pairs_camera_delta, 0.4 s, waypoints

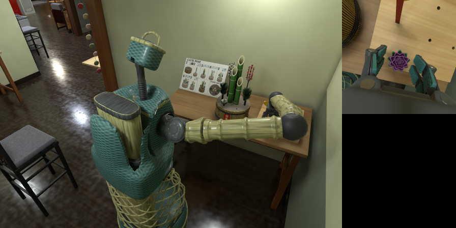R 699 41 1534, 18 60 78, 87 28 -42, 70. Base. Camera 1020, -3 -80 -59

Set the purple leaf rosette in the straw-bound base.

position x=+0 y=+0 z=+0 rotation rx=+0.1 ry=+0.0 rz=+0.0 grip=-28 | base forward=+0 left=+0 turn_left=+0.0
